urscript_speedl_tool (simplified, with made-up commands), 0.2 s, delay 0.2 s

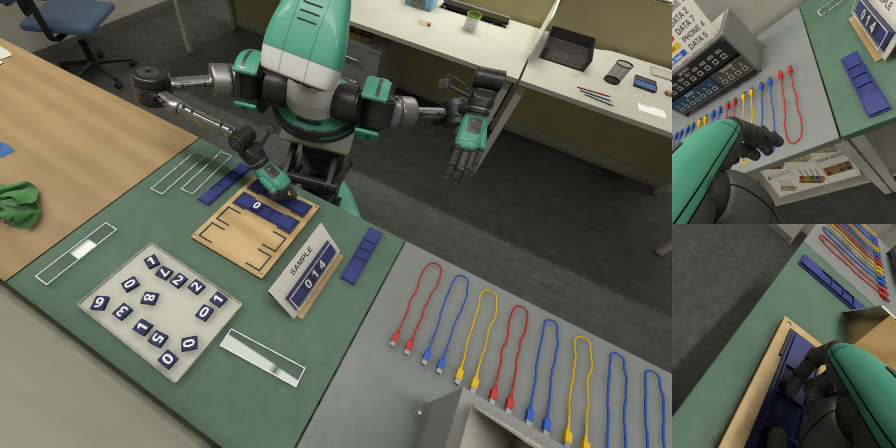R -104 807 683, 0 100 1, 87 0 -50, 19, tips 17 23 107, 17 69 108, 6 45 63, -10 42 56, -22 41 51. L 378 605 673, 0 100 0, 25 0 97, 96, tips 15 12 123, 21 -106 124, 4 -106 125, -13 -107 122, -28 -104 102. Base. Camera 821, 7 81 59, 100 -9 0

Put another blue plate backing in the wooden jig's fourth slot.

right: speedl(in_tool([0.000, 0.000, 0.000, 0.00, 0.00, 0.00]), a=5)
right: rq_move(193)
right: set_thumb([0.000, -0.011, 0.001])
right: set_index([0.000, 0.010, 0.001])
right: set_middle([0.000, 0.000, 0.000])
right: set_ring([0.000, 0.000, 0.000])
right: set_little([0.000, 0.000, 0.000])
left: speedl(in_tool([0.000, 0.000, 0.000, 0.00, 0.00, 0.00]), a=5)
left: rq_move(0)
left: set_thumb([0.000, 0.000, 0.000])
left: set_index([0.000, 0.000, 0.000])
left: set_middle([0.000, 0.000, 0.000])
left: set_ring([0.000, 0.000, 0.000])
left: set_little([0.000, 0.000, 0.000])
set_base([0.000, 0.000, 0.00])
